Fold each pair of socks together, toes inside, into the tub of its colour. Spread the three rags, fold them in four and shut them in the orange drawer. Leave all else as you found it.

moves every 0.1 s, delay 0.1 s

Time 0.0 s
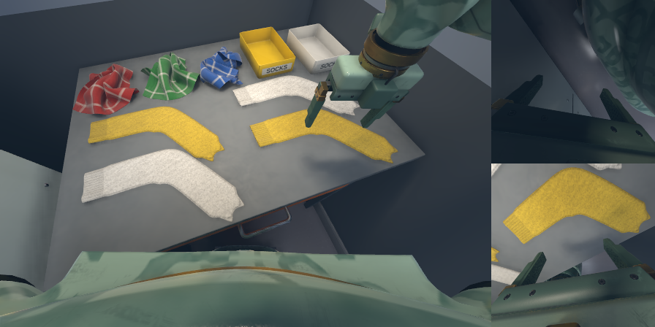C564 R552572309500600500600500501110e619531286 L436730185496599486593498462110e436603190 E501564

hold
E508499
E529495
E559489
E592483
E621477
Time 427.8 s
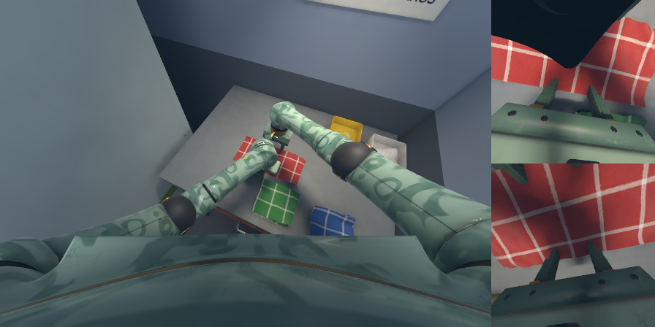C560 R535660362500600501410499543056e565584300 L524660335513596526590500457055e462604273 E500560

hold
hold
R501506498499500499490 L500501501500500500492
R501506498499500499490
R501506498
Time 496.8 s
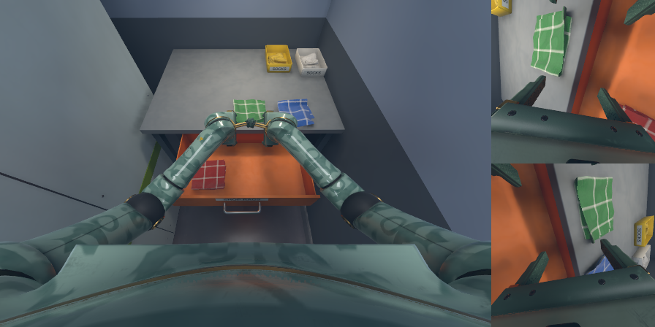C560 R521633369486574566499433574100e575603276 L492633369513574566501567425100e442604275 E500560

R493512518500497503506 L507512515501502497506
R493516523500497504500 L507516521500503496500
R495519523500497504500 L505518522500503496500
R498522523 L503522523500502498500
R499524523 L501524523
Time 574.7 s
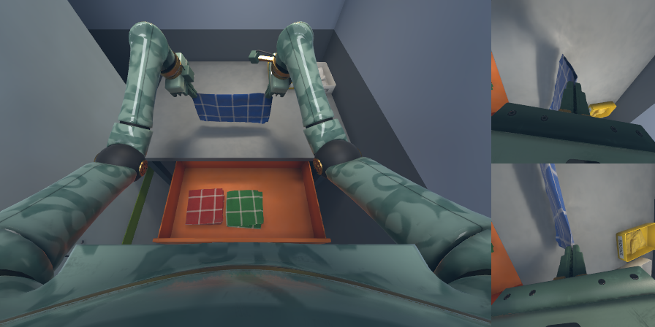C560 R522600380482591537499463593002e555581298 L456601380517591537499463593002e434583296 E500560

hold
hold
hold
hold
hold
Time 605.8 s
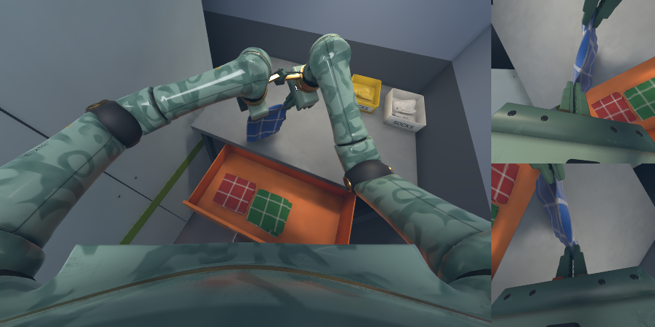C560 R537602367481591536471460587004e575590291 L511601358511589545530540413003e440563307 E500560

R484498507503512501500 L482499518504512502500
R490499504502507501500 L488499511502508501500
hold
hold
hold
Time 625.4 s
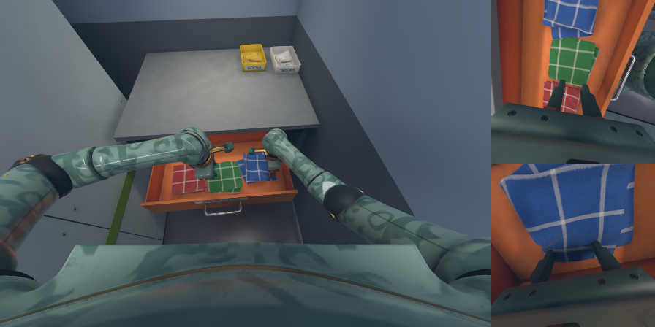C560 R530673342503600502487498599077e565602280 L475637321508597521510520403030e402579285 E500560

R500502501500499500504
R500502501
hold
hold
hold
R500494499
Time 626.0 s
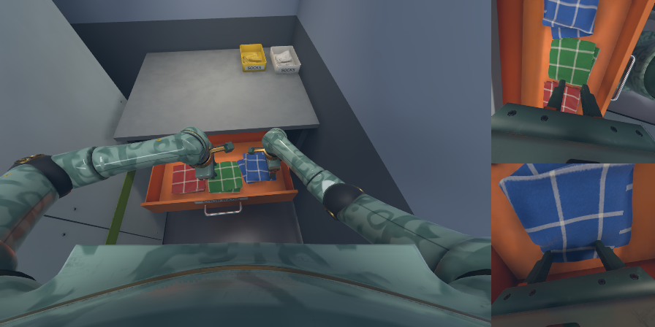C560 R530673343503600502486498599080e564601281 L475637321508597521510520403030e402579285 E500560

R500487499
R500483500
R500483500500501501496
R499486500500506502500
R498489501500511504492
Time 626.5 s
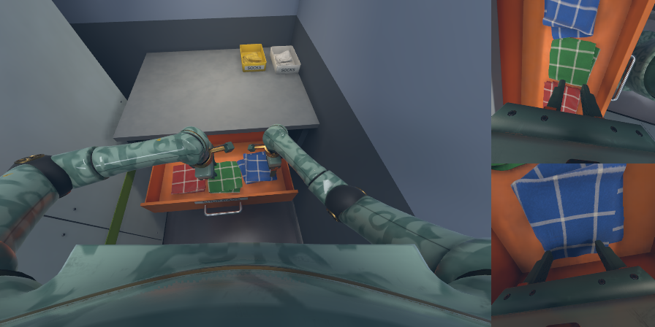C560 R530667343503600502486498599081e566602279 L475637321508597521510520403030e402578285 E500560

R496490502501514505500
R496490502501515505497
R495490503501515506500
R494491504501514506496
R494492505501514505500
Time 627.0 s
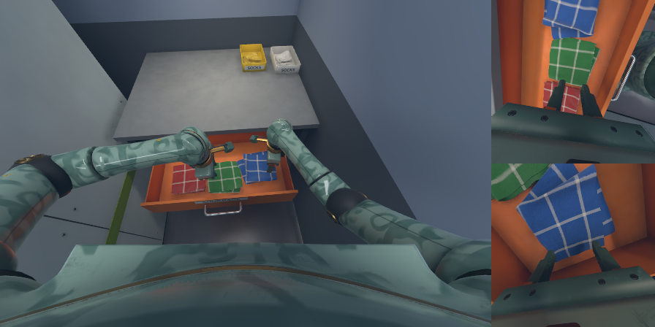C560 R528661344494600503511497599070e566603278 L475637321508597521510520403030e402578285 E500560

R493493505501515505496
R493493506501515506500
R493494506501514506496
R494496507501515505500
R495498507501515505500
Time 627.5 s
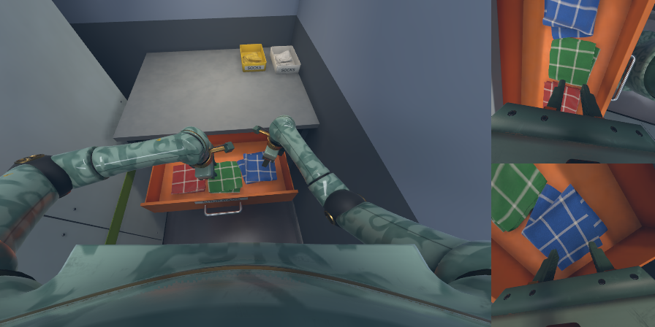C560 R525657347485599507537499593058e565603277 L475637321508597521510520403030e402578285 E500560

R495499507502515505500
R496500508503515504497
R496501509504515503500
R496503510504516503500
R496504510504516503500
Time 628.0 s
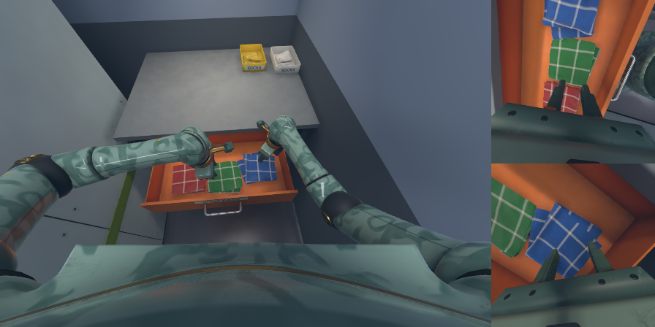C560 R522657351481597516561500579055e563604276 L475637321508597521510520403030e402578285 E500560

R497504511504516504497
R497506512504515504500
R497507513504515503500
R496508513504516503500
R496509513503516503497
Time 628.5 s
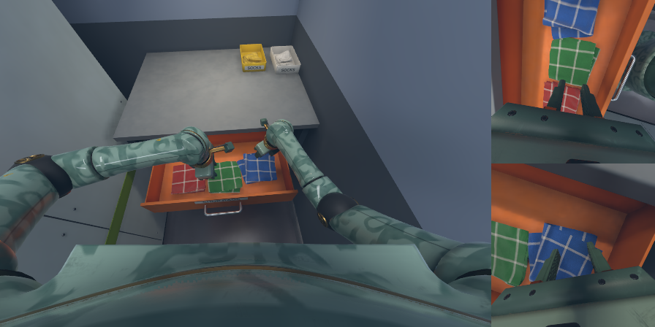C560 R520660358480594527581500558052e560604276 L475637321508597521510520403030e402579285 E500560

R497510514504516504500
R498509514504515503500
R499506508502509502500
R499502503501503501500
R500500500
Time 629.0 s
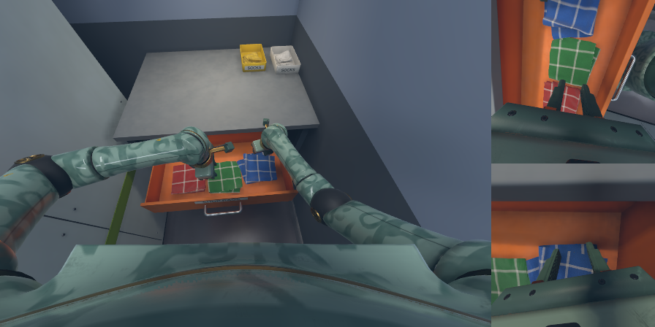C560 R519665364483592537594503535049e556602278 L475637321508597521510520403030e402578285 E500560

hold
R500501499
R500510499500499499500
R499519499500498499500
R499518499
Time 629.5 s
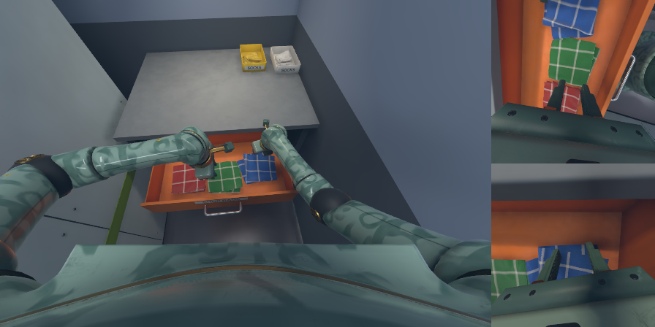C560 R519667364484591537594503535049e556602278 L475637321508597521510520403030e402579285 E500560

R500512499
R501507499
R501506499
R501506499
hold
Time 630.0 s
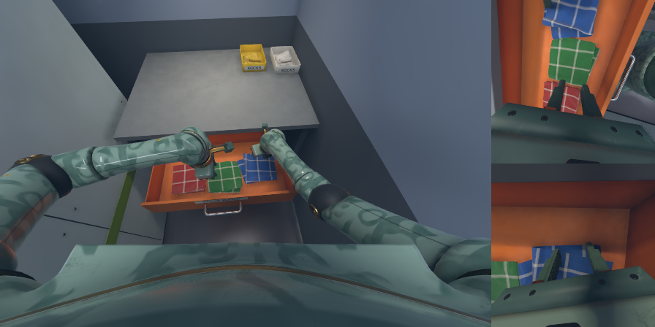C560 R518672365483591537593502536049e555600281 L475637322508597521510521403030e402579286 E500560

hold
R501505498
R501503498
R500503499500502499500
R499503499500503499504
R498503499500503499500
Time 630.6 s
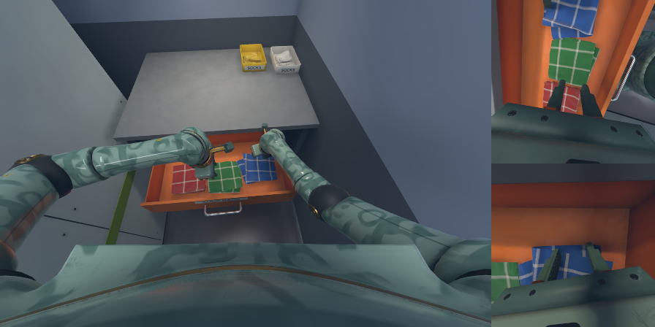C560 R518672365484591538594502535049e555601280 L475637321508597521510520403030e402579285 E500560

R498503499499503500505
R498503499499504500500
R498503499500503499504
R498503499500503499500
R498503499500503499504
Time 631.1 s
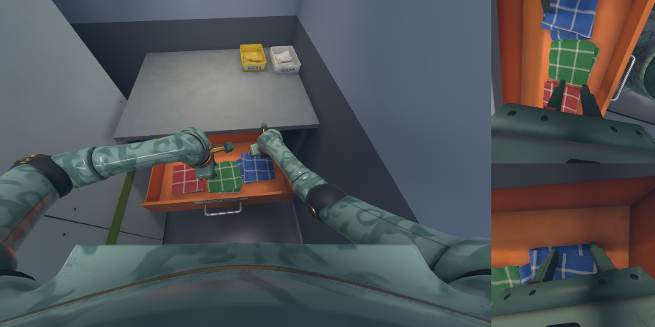C560 R517672365486591538595502530060e553600280 L475637321508597521510520403030e402579285 E500560

R498503499500503499500
R499503499500503499504
R499503499
R498503499499502499504
hold
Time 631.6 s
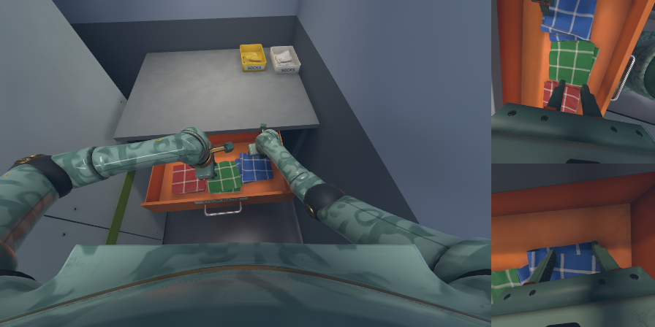C560 R516672365487591539597502526072e552600280 L475637321508597521510520403030e402579285 E500560

R500503499500501499500
hold
hold
R500501499500500497500
R500500499501500494500
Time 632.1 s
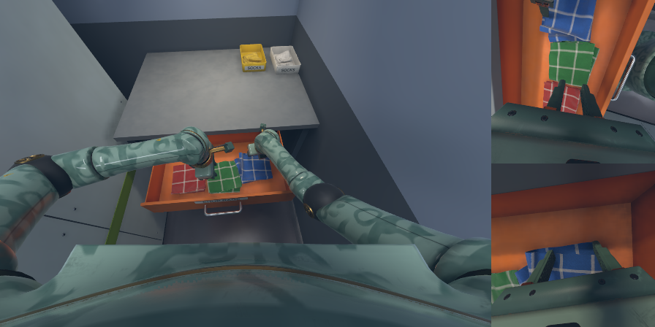C560 R515672365488591539597502524072e551600280 L475637321508597521510520403030e402579285 E500560

R500499499502500493500
R501500499501500494500
R502501498500499496500
R504502497500498498490
R505502497500498498500
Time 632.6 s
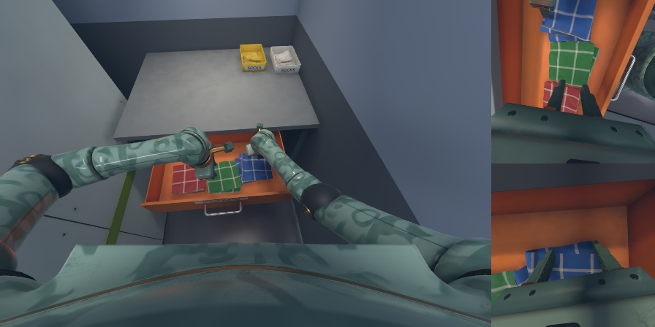C560 R515671365495591541597494525071e550599280 L475637321508597521510520403030e402579285 E500560

R506502497500497499490
R506503497500496499500
R506502497500496499490
R506502496499495499500
R505502497499494499500
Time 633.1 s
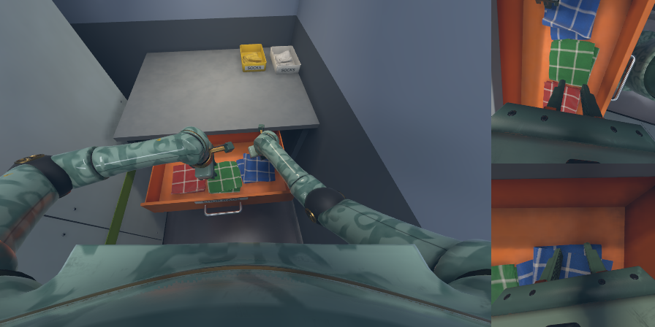C560 R518671364493591541595494531042e552601278 L475637321508597521510520403030e402579285 E500560

R504502498
hold
hold
R501502499500500500490
hold
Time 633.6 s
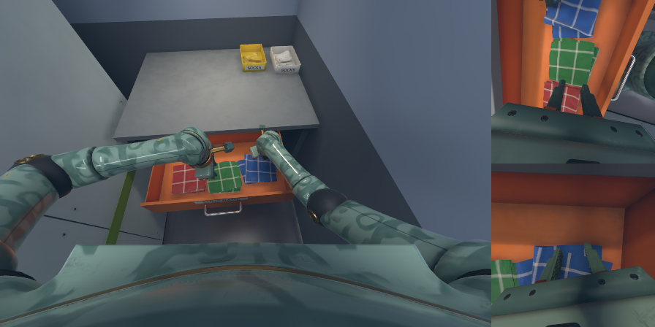C560 R519671363491591540593494536040e554602278 L475637321508597521510520403030e402579285 E500560

hold
R501502499500500499497
hold
hold
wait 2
R502502500499495501508
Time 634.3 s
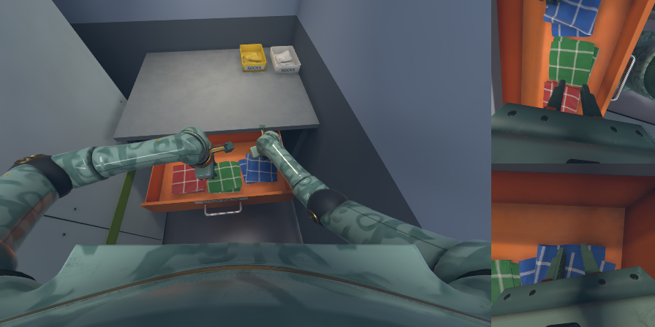C560 R518671363491591540593494536029e554602278 L475637321508597521510520403030e402579285 E500560

R503502501498492503500
R503502501497494504500
R502502500497497505500
R501502500498499505500
R501502499498500505500
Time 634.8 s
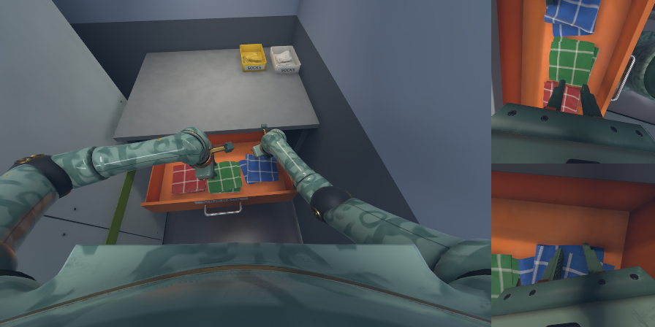C560 R519671364482591537590500543037e556601279 L475637321508597521510520403030e402579285 E500560

R501503499498500505500
R501503499497500504500
R501503499498500502500
hold
hold
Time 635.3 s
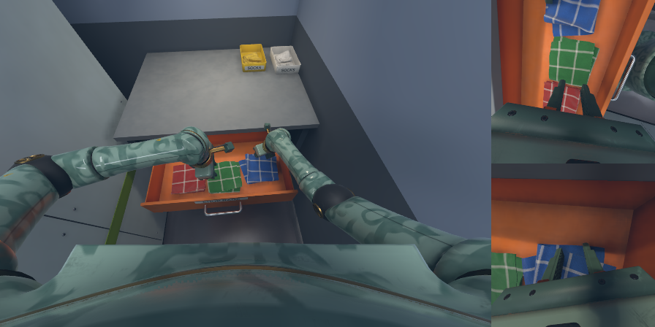C560 R519671364476591534590508543037e557601280 L475637321508597521510521403030e402579285 E500560

R501504498500500499500
R501504498500500498500
R501504498501500497500
R500504499501500497500
R500504499500502498500
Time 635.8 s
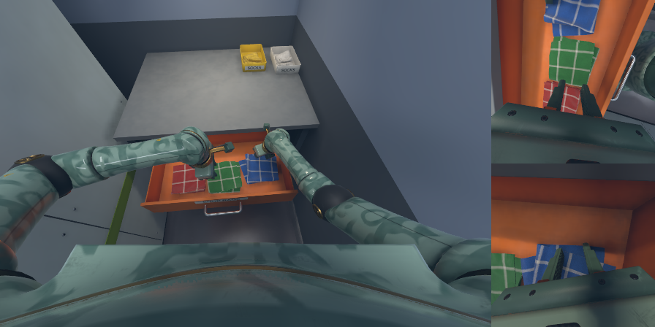C560 R519672364478591535590505543037e557601280 L475637321508597521510520403030e402579285 E500560

R499503499499504499503
R498503499500505500500
R498503499500505500505
R498503498500505500500
R498503499499504499504
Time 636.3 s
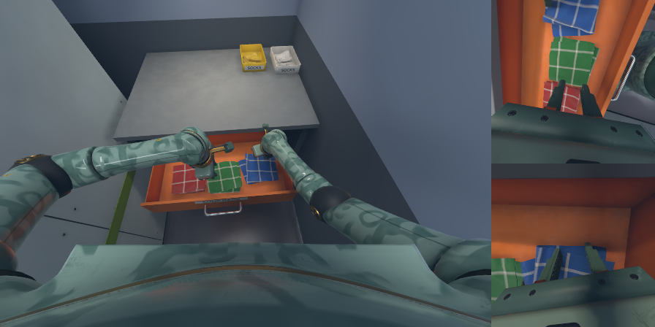C560 R518672364482591537593503538044e556601279 L475637321508597521510520403030e402579285 E500560

hold
R500503499499501500500
hold
hold
R500503498500501500500
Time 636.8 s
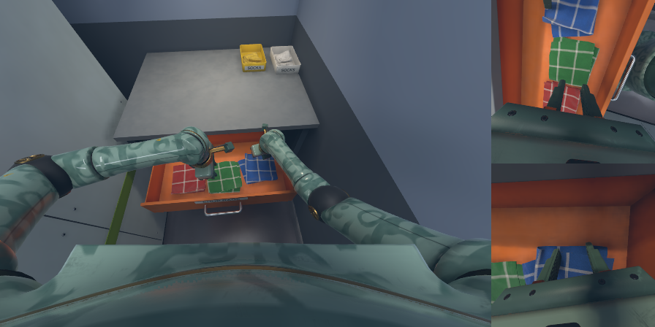C560 R518672364483591537594503534048e554601279 L475637321508597521510520403030e402579285 E500560

R499503498500503500504
R498503499500503500500
R498504499500503499504
R498503499
R498503499499502500504
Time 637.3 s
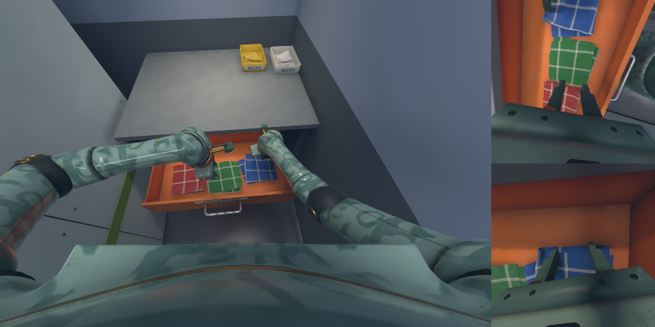C560 R517672364486591539595502530055e553601279 L475637321508597521510521403030e402579285 E500560

R498503499499503500500
R498503498499503500504
hold
hold
hold
R500502499499500503500
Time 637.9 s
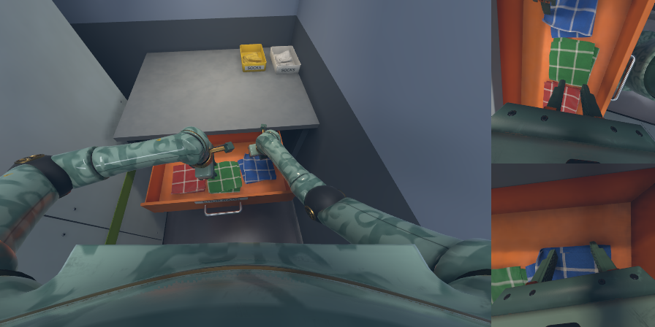C560 R516672364487591539596503527062e552601279 L475637321508597521510520403030e402579285 E500560

R500501499498500506500
R499501498498501505500
R496502498499503502509
R494502498500503500500
R495503498500503499510
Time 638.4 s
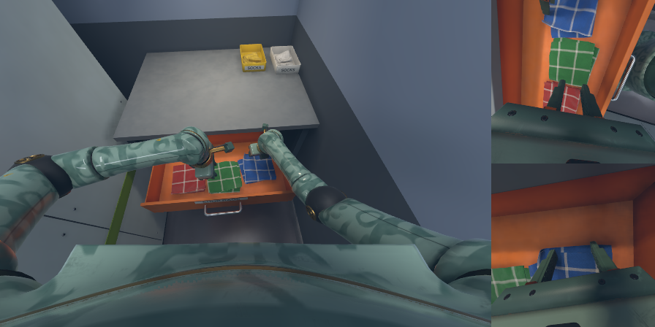C560 R515671364483591538596508525071e552601279 L475637321508597521510520403030e402579285 E500560

R494502498
R494502498499501499510
R494503498
R495503498500500499509
R496502498
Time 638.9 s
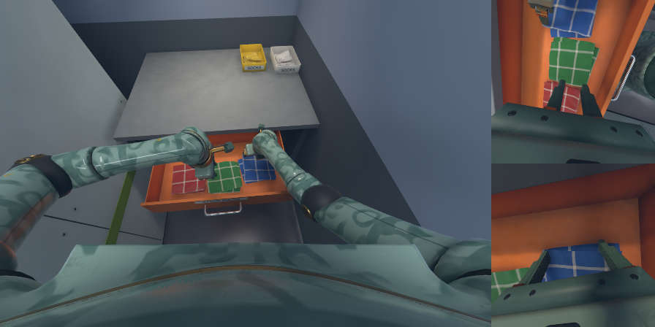C560 R512671364486591539597505522092e550600279 L475637321508597521510520403030e402579285 E500560

R498501498
R499497498
R500491499
R500481500500500500500
R500475500500500499500
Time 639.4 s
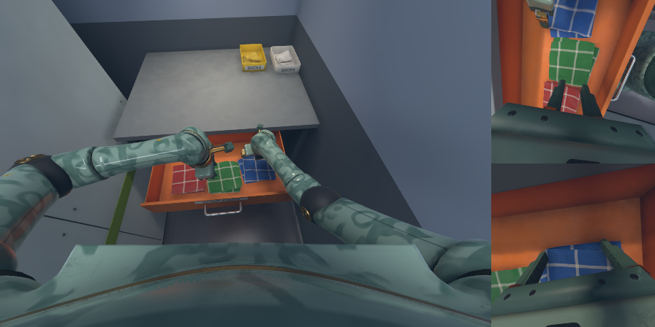C560 R511670363487591539597504523101e549600278 L475637321508597521510520403030e402578285 E500560

R500482499
hold
R500499500
hold
R501497499500499500493 L500500496
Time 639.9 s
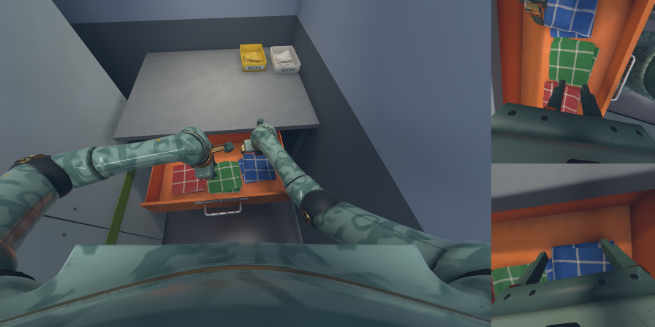C560 R511663363488591539597504523101e549602277 L475637321508597521510520403030e402578285 E500560

R504486496500494499500 L501502479499500501500
R509474493499488498493 L501504461498500502500
R511469492499484498500e515506495 L502505454498499502500
R511469492499483498493 L502505455498499502500
R510472494499483498500 L502506463497500502500
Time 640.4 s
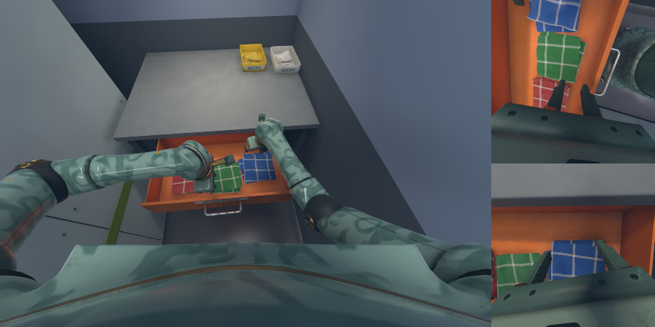C560 R514654361484592536593502537087e553604274 L475638308506598519510519402030e401581283 E500560

R509474496499484498500 L501507471497500502500
R509477499500484497500 L501507479
R509478501502485496495 L501507485500500501500
R509479502504485496500 L501508487501500501500
R509480501504485496500 L501508489502500501500
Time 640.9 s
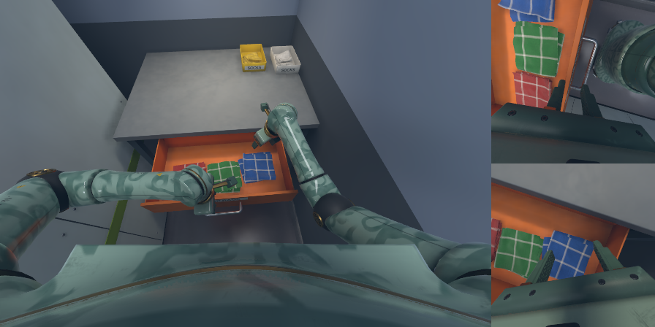C560 R519641359479592532578497562075e558604275 L476642294503599517510516402030e402585279 E500560

R508481501504485496500 L501508490
R508481502504486496495 L501508491501500501500
R508481503504486496500 L500508492501499502500
R508482504504485496500 L500509492502500502500
R508483504504485496500 L500510492502500501500
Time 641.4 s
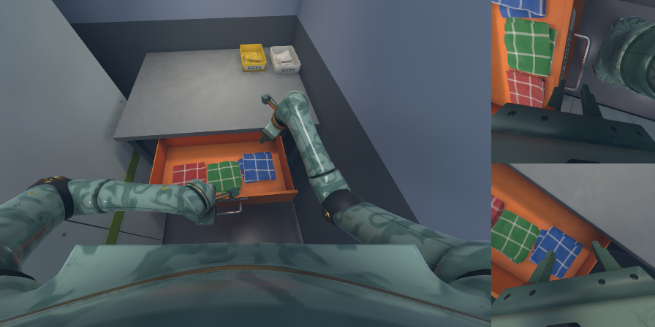C560 R524630360477591533558486580070e563603278 L476646289501598519510519402030e403588277 E500560

R508485504504485496495 L501509494
R507486505505485496500 L500510494501500501500
R507487506505486496500 L500510495501500501500
R507488507504486496500 L500510496502500501500
R506489508504485496495 L500511497
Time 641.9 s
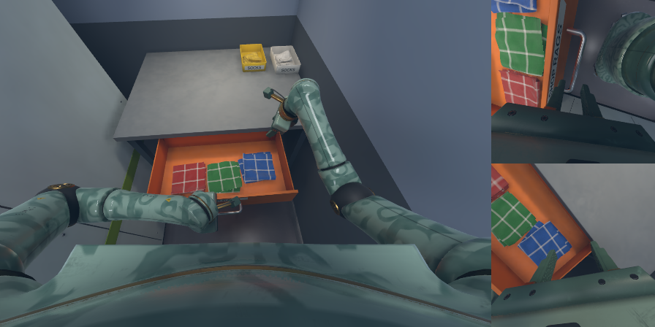C560 R528623363475590535533474591065e569600282 L476652286499598521509521403030e405592274 E500560

R506491509504485496500 L500512498501500501500
R505493509504487496500 L500511499501500501500
R503496505503492498500
R501498502501497499500
L500500500
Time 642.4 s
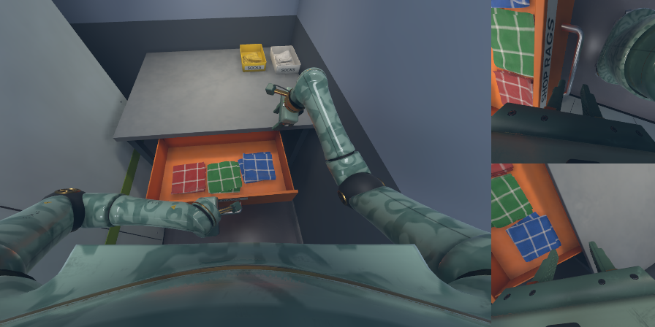C560 R530619367472590535509466594060e573596286 L476657285498597523509524403030e406594272 E500560

hold
R500500499 L500502501
L500515504501500500500
L499529508e505503500
L499529508501500500500e505503501
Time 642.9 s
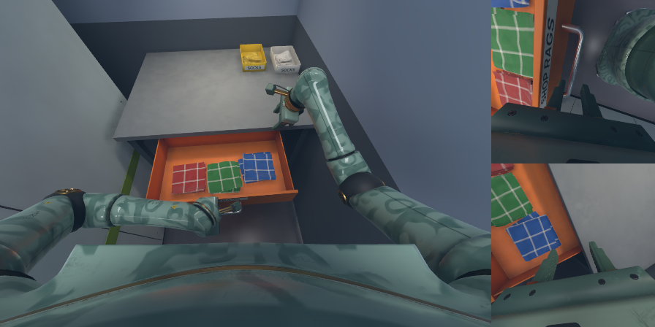C560 R530618367473590534508466594060e573596286 L476660286498597524509524403030e406594272 E500560

L499520506502500500500e504503500
L500510503
hold
hold
L500499499500500500485
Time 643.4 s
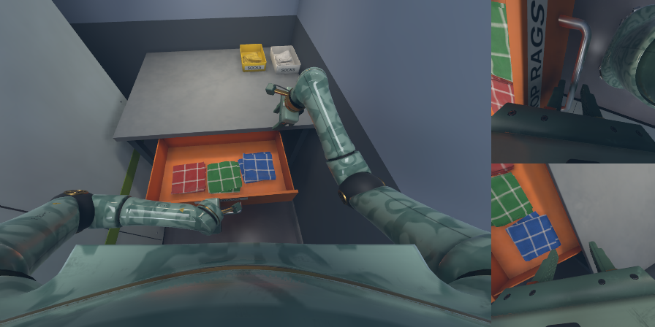C560 R530618367473590534508467594060e573596286 L476669289498597526509526404030e408595272 E500560

hold
hold
hold
L500500499500500500484
hold
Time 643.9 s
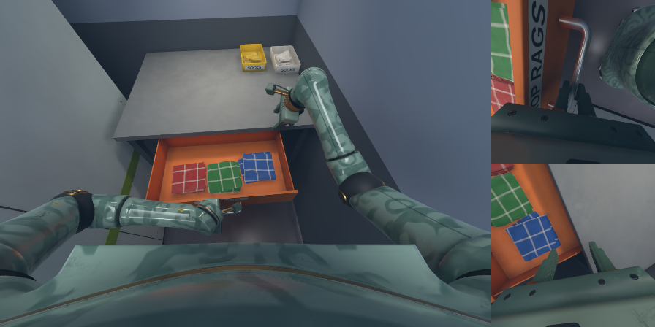C560 R530618367473590534508467594060e573596286 L476669289498597526509526404015e408595272 E500560

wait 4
L499500502501500500500
L499500507502500500500
L498500514504500501500
L498500522506500501500
L497500530509500501500
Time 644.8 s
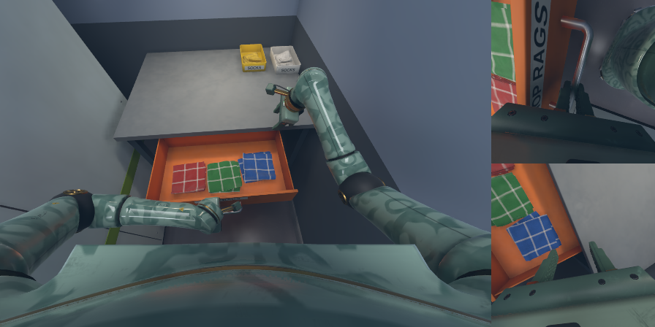C560 R530618367473590535508466594060e573596286 L476669291497596527510528404012e408595273 E500560

L496500535512500501500
L496499540514501501500
L496499541515501502500
L496498540514501502500e505497508
L496498536513500501500e505496508
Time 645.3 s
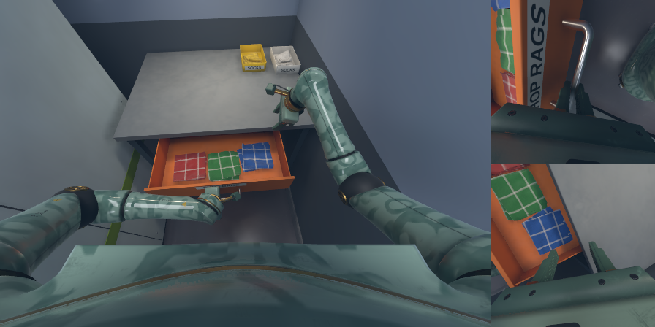C560 R530618367473590535508466594060e573596286 L474669307496589545509545411012e409595275 E500560

L497498536512501501500
L497498534512501501500
L497497534512500502500
L497497534512500502500
L497497534510500501500
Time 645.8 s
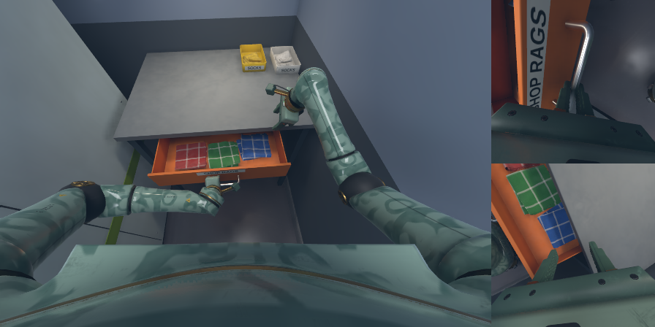C560 R530619367473590535508466594060e573596286 L473669322494579561508561421012e412594278 E500560

L497497533509501501500
L497497533508500501500e507495510
L497497533508500501500e508495511
L497497533508500501500
L497497534508500501500
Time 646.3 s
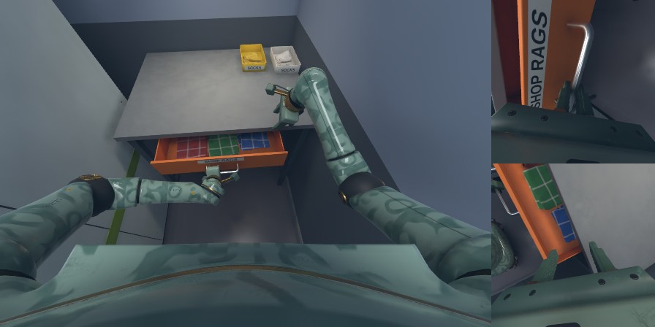C560 R530618367473590534508466594060e573596286 L471668337493570571507572431012e416593281 E500560

L497497535506500501500
L497497535505500501500
L497497534
L497497532504500500500e512493511
L497497528
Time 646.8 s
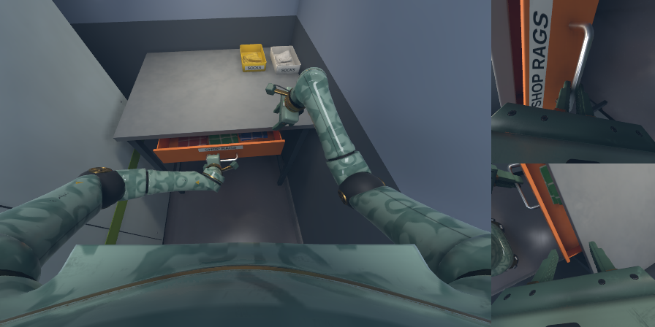C560 R530618367473590535508466594060e573596286 L470668353492564577506577436012e421591286 E500560

L498497523
L498497519
L499497515
L499497511
hold
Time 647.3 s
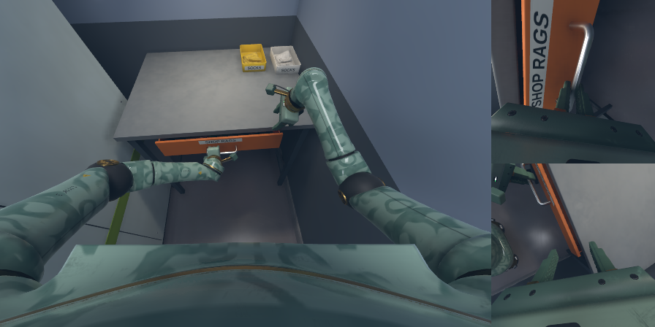C560 R530619367473590534508466594060e573596286 L469668363493563578506578438012e425589289 E500560

hold
hold
L499497506
L499497509
L499497511
L499496511
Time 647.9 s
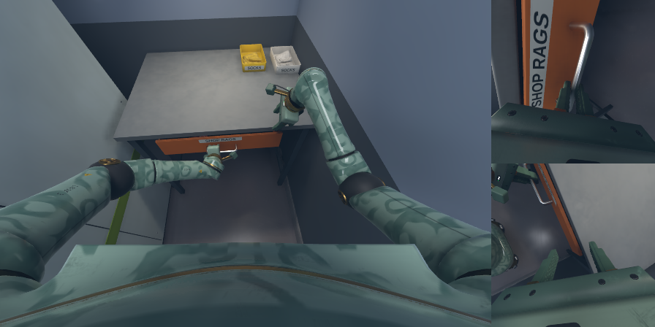C560 R530619367473590534508466594060e573596286 L469668365493563578507578438012e426589289 E500560

hold
hold
hold
L499496506
L499496508
L499496510
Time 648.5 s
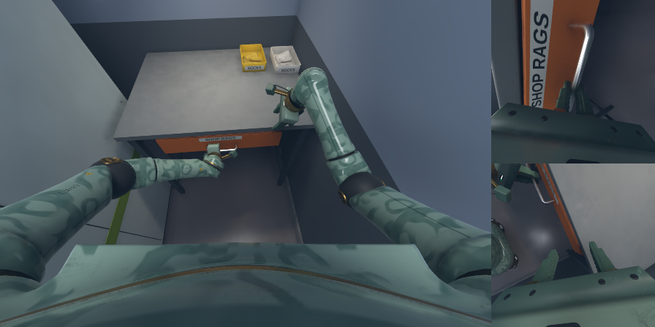C560 R530619367473590534508466594060e573596286 L468668366493563578507578438012e427589290 E500560

L499496509
L499496507
hold
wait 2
L499496506
L499497507
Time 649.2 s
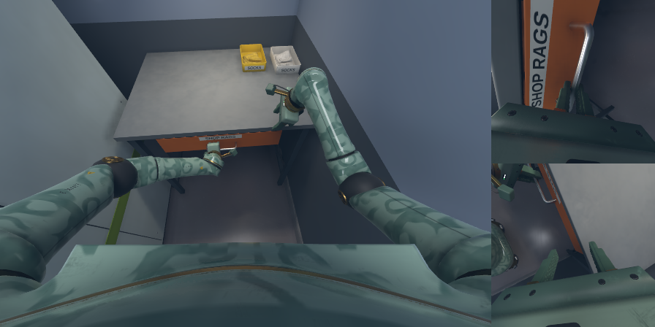C560 R530619367473590534508467594060e573596286 L468668368493563578507578438012e428589290 E500560

L499497508
L499497508
hold
hold
hold
L499497506
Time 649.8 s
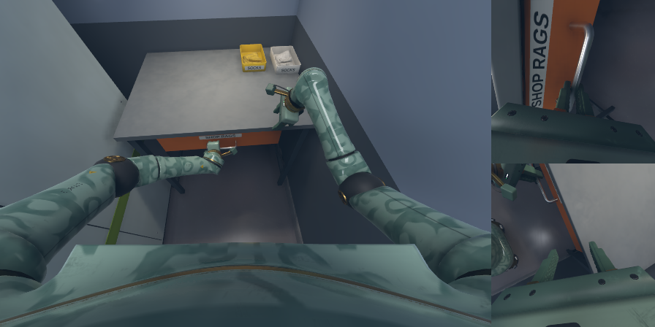C560 R530619367473590534508467594060e573596286 L468668369493563578507578438012e429588291 E500560

L499497507
L499497508
L499497509
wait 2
L499498505
L500499502501500501510
